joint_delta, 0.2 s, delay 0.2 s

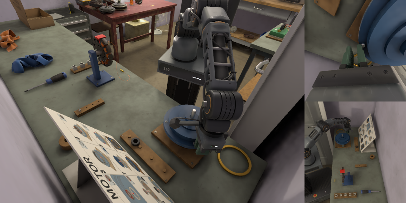R joints -24 57 60 0 63 -92, 607 248 88, 1 0 -100, -90 -44 0, 14. Torso joints 493. Base. Camera 943 213 547, -67 -29 -68, -44 89 5

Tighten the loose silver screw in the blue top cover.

R523495509502501480486 B500500501
